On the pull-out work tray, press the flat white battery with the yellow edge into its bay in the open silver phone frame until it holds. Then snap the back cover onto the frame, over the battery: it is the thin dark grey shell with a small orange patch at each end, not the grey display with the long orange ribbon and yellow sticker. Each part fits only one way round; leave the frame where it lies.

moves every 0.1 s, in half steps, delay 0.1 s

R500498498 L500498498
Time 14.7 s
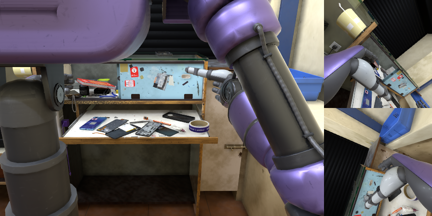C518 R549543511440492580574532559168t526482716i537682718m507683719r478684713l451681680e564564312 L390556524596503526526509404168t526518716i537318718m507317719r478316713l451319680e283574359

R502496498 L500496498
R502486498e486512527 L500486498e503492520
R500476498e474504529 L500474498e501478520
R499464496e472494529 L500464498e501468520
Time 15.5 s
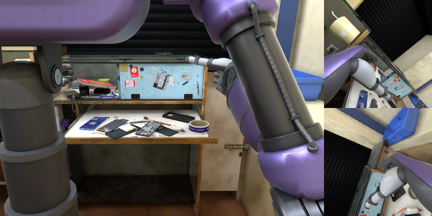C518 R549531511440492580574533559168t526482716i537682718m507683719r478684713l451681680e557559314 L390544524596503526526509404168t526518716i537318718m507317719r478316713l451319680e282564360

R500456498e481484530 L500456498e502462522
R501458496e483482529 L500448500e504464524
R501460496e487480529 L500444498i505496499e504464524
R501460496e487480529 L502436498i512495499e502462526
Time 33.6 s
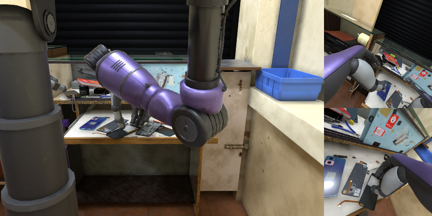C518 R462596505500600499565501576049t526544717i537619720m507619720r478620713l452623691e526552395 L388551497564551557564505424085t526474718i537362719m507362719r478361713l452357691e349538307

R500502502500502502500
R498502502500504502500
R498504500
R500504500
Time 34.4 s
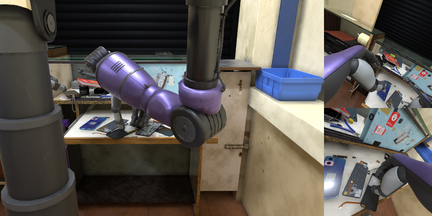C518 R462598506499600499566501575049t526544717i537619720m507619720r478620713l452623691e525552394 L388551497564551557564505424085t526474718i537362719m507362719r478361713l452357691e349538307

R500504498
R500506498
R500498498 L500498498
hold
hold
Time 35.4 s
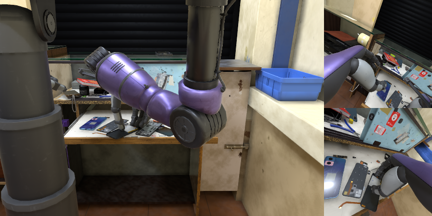C518 R462598506499600500566501575049t526544717i537619720m507619720r478620713l452623691e525552394 L388550497564551557564505424085t526474718i537362719m507362719r478361713l452357691e349539307

hold
hold
hold
R502500498t500508500i500491500m500491500r500491500l500491500
Rt500512500i500487500m500487500r500488500l500488500
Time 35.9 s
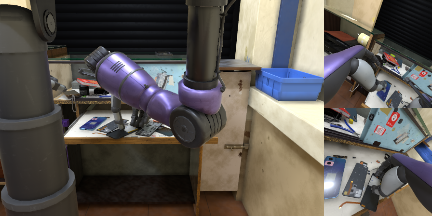C518 R462598506499600500566501575048t526545717i537619720m507619720r478620713l452623691e525552394 L388550497564551557564505424085t526474718i537362719m507362719r478361713l452357691e349538307

R500500498t500511500i500493499m500494499r500489500l500489500
Rt500499500i500495499m500494499
R500502498t500505498m500497498r500496500l500496500
Rt501511497i500495499m500495498
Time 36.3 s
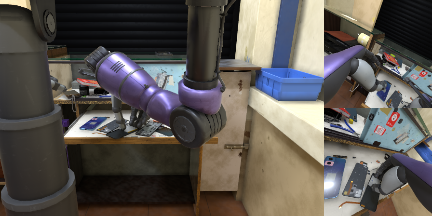C518 R462598506499600499566501575033t526550718i537608719m507611720r478607713l452611691e525552394 L388550497564551557564505424085t526474718i537362719m507362719r478361713l452357691e349538307

Rt501517496i500493498m500495498
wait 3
R500498498
R502494498
R502482498500498500500
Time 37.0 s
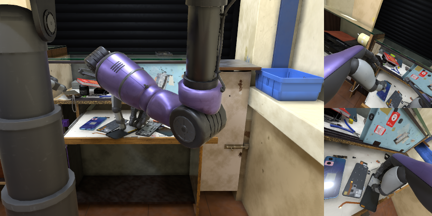C518 R462598506499600499566501575032t526551718i537607719m507612720r478605713l452608691e525552394 L388551497564551557564505424085t526474718i537362719m507362719r478361713l452357691e349539307

R502470498500494500500
R506466497500486500500
R510468498500478498500
R514472500500472498500
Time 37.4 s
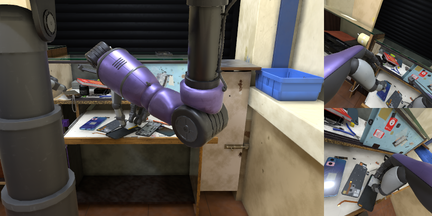C518 R462593505499600500562501579032t526551718i537607719m507612720r478605713l452608691e527552395 L388550497564551557564505424085t526474718i537362719m507362719r478361713l452357691e349539307

R514474498500466500500e562488518
R516478497500464502500e572486516
R516480497500464502500e569484515
R516484497500464502500e567482515
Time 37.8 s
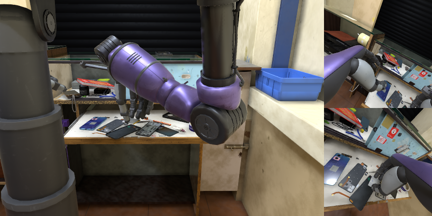C518 R466587505501600500540500592032t526551718i537607719m507612720r478605713l452608691e541550397 L388550497564551557564505424085t526474718i537362719m507362719r478361713l452357691e349538307

R516486497500466500500e567480515
R518490497500466500500
R516492497498464502500
R516492497498464502500
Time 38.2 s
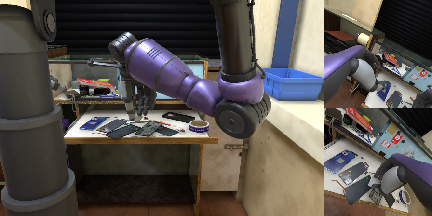C518 R469585505502600500513500599032t526551718i537607719m507612720r478605713l452608691e557546398 L388550497564551557564505424085t526474718i537362719m507362719r478361713l452357691e349538307

R516492497500466502500
R518494497500466502500
R518496497500464502500e570460519
R518496497501464504500e568458521
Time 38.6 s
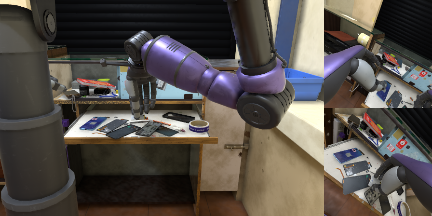C518 R472584505503600499485501599032t526551718i537607719m507612720r478605713l452608691e572539400 L388550497564551557564505424085t526474718i537362719m507362719r478361713l452357691e349538307

R516498497501466504500e562458520
R516498499500466502500
R518498499500466502500
R518502497498466502500
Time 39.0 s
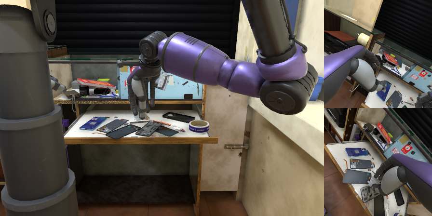C518 R476584504504600500454502589032t526551718i537607719m507612720r478605713l452608691e590527404 L388550497564551557564505424085t526474718i537362719m507362719r478361713l452357691e349538307

R518502497499466504500
R518504497501466504500
R518506497500466502500
R518508499500466502500
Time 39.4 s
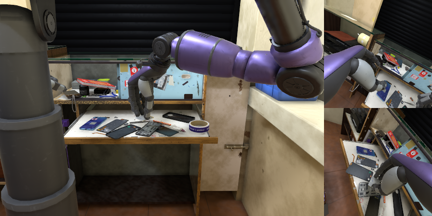C518 R479584504503600501433502574032t526551718i537607719m507612720r478605713l452608691e598520407 L388550497564551557564505424085t526474718i537362719m507362719r478361713l452357691e349538307

R518510499498466502500
R518512499498466502500
R516516497498468502500
R514520500498474502500
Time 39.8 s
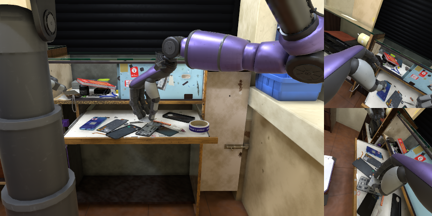C518 R483587504504600501415502552032t526551718i537607719m507612720r478605713l452608691e605511412 L388550497564551557564505424085t526474718i537362719m507362719r478361713l452357691e349538307

R512524498498480502500
R508524499500488502500
R506522497500494500500
R502514498
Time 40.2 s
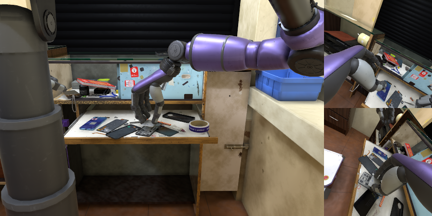C518 R485592504502600502407502536032t526551718i537607719m507612720r478605713l452608691e607508415 L388551497564551557564505424085t526474718i537362719m507362719r478361713l452357691e349538307

hold
hold
hold
hold
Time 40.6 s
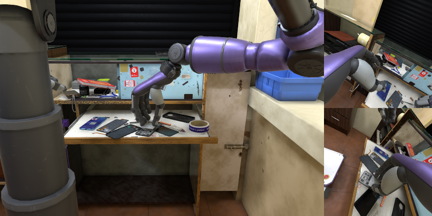C518 R485594504503600501407502536032t526551718i537607719m507612720r478605713l452608691e606508415 L388550497564551557564505424085t526474718i537362719m507362719r478361713l452357691e349539307

R499502494502500500500
R497504492
R497506492502502500500
R497506494
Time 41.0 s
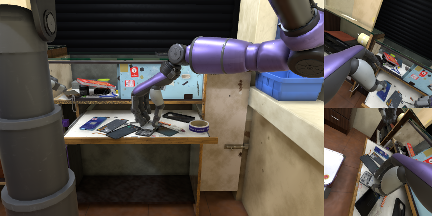C518 R485595503503600502407502536032t526551718i537607719m507612720r478605713l452608691e606508414 L388550497564551557564505424085t526474718i537362719m507362719r478361713l452357691e349539307

R499506496502500500500
R500506498
R500504498
R500504498
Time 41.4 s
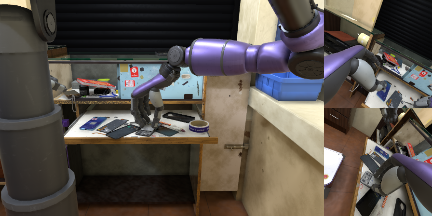C518 R485597503503600503407502537032t526551718i537607719m507612720r478605713l452608691e606509413 L388550497564551557564505424085t526474718i537362719m507362719r478361713l452357691e349538307

R500504498
R500504498
R500506498
R500498498 L500498498
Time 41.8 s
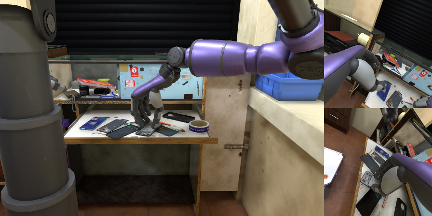C518 R484597503503600503407501537032t526551718i537607719m507612720r478605713l452608691e606509413 L388550497564551557564505424085t526474718i537362719m507362719r478361713l452357691e349538307

hold
hold
hold
hold
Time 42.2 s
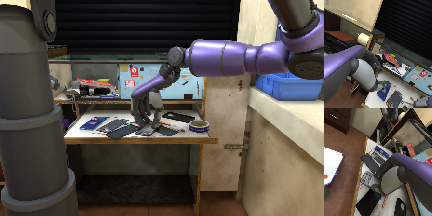C518 R484597503503600503407502537032t526551718i537607719m507612720r478605713l452608691e606509413 L388550497564551557564505424085t526474718i537362719m507362719r478361713l452357691e349539307

hold
R501496496
hold
hold
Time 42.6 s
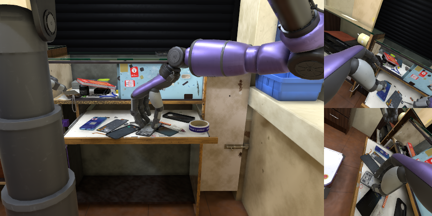C518 R484597503503600503407502536032t526551718i537607719m507612720r478605713l452608691e606509413 L388550497564551557564505424085t526474718i537362719m507362719r478361713l452357691e349539307

hold
R500496500i499494498
R500494498t501511497i499497499m501497498r500503500l500503500
R500492498t501503499i500504500m501501499r500509500l500509500
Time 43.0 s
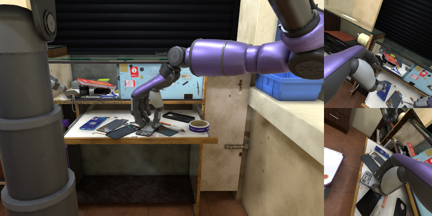C518 R484596503503600503407501536032t526551718i537607719m507612720r478605713l452609691e606509413 L388550497564551557564505424085t526474718i537362719m507362719r478361713l452357691e349539307

R500490498t500496500i500509500m500504499r500512500l500512500
R500488498t500494500i500509500m500504499
R500490498r500505500
Rt500498500i500502500
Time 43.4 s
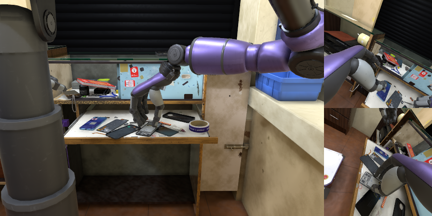C518 R484594503503600503407501536044t526547717i537617719m507617719r478617713l452620691e607509413 L388550497564551557564505424085t526474718i537362719m507362719r478361713l452357691e349539307

R502498498
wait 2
Rt500504500i500498500m500497500r500495500l500495500
R500500500t500512500i500490500m500489500r500488500l500487500
R500500502m500489500r500488500l500487500
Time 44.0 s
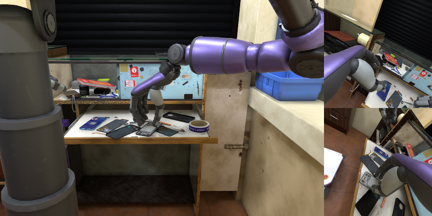C518 R484594503503600503407501536043t526548717i537617719m507617719r478617713l451620691e607509413 L388550497564551557564505424085t526474718i537362719m507362719r478361713l452357691e349539307

R500500502498500500500t500511500i500489500m500489500r500494500l501494500
Rt501500500i500501500m500501500r500497500l501499500
R500500500t501505498i500498499m500499499r500497500l500498500
R500500500500500502500t500499500i500499500m500501500
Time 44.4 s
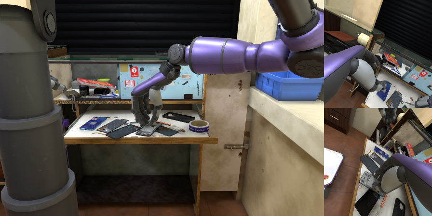C518 R485595504503600502407502536021t527559717i537607719m507606719r478605713l452608691e606509414 L388550497564551557564505424085t526474718i537362719m507362719r478361713l452357691e349539307

R500500502t500505499i500496500m500497500
R500500502t500509498i500494499m500496500
R498500502498500500500t501514496i500493498m500495499
R498500500t500496501i500502500m500501500
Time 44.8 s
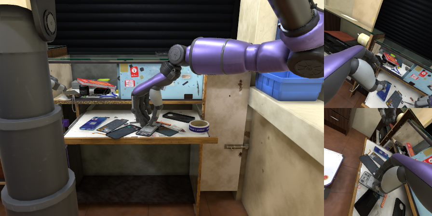C518 R485595504502600502407501536009t527567715i537602718m507603719r478603713l452606691e606509415 L388550497564551557564505424085t526474718i537362719m507362719r478361713l452357691e349539307

R500502500t500497501i500501500m500501500
R502504498t499492503i500502502m500500501
R500504498t500499500i500501500m500499500
R500504498t500506498i500498499m500498499
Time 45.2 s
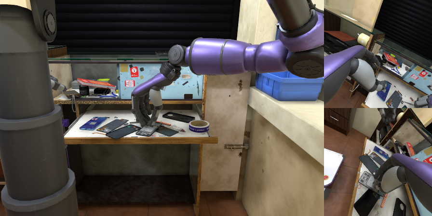C518 R485596505502600501407501536012t527565716i537602718m507603719r478603713l452606691e606509415 L388550497564551557564505424085t526474718i537362719m507362719r478361713l452357691e349539307

R500504498t500499500i501500500m499500500
R499504496t500504500i500497500m500499500
R499504496t501508498i500495499m500498499
R500498498t501512497i499493498m501497499 L500498498
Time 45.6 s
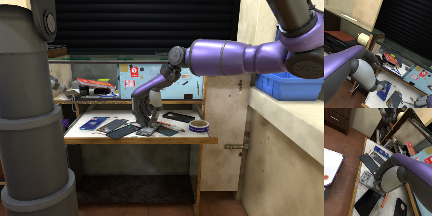C518 R484597505502600501407501536008t527567716i537601718m507601719r478603713l452606691e605509415 L388550497564551557564505424085t526474718i537362719m507362719r478361713l452357691e349539307

Rm500497499
hold
Rt500503499
Ri500497499m500499500
hold
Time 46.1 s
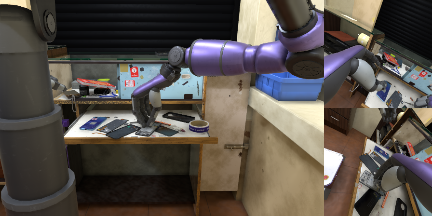C518 R484597505502600501407501536000t527575714i536597717m507598717r478603713l452606691e605509415 L388550497564551557564505424085t526474718i537362719m507362719r478361713l452357691e349539307

Rt499487504i500505502m500504502
R503498495
R505498495
R506498497t500495501
R506500497t500497501
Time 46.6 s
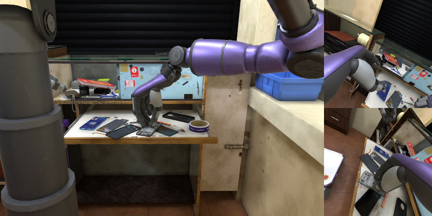C518 R485597504502600501407501536011t526564717i536601719m507602719r478603713l452606691e606509414 L388550497564551557564505424085t526474718i537362719m507362719r478361713l452357691e349539307

Rt500497501
Rt500497501
hold
hold
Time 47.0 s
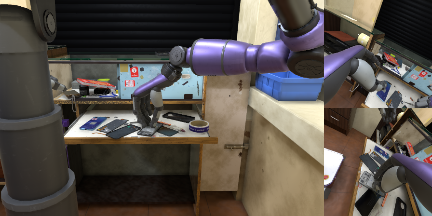C518 R486597504502600501407501536013t526562718i536601719m507602719r478603713l452606691e606509414 L388550497564551557564505424085t526474718i537362719m507362719r478361713l452357691e349539307

R502504498
R501508496t500498500
R501512496
R501516496
R502520498
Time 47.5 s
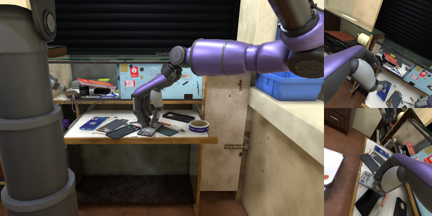C518 R486597504502600501407501536013t526562717i536601719m507602719r478603713l452606691e606509414 L388550497564551557564505424085t526474718i537362719m507362719r478361713l452357691e349539307

R501524496i501500500
R501528496
hold
R503530493i500501501
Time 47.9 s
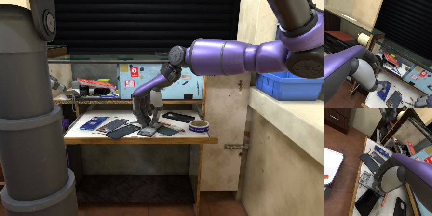C518 R485597505503600501407502537014t527562717i537601719m507602719r478603713l452606691e605509415 L388550497564551557564505424085t526474718i537362719m507362719r478361713l452357691e349538307

R503528493t498499501
R503518493
R503508493
R503500493t498499501
